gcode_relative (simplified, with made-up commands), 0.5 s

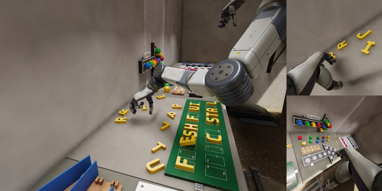R 516 59 461, 0 0 -100, 100 0 0, 96, tips 15 -12 123, 21 106 124, 4 106 125, -13 107 122, -28 104 102. L 369 615 59, -3 1 -100, -45 -89 1, 67, tips 15 -6 125, 23 -88 125, 6 -87 125, -10 -40 66, -22 -39 59. Base. Camera -345 784 413, 91 -22 -34, -25 -97 -3

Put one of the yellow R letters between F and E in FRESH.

T2 G91 G1 X21.1 Y87.6 Z-10.9 A-0.7 B-1.1 C1.9 S66.8
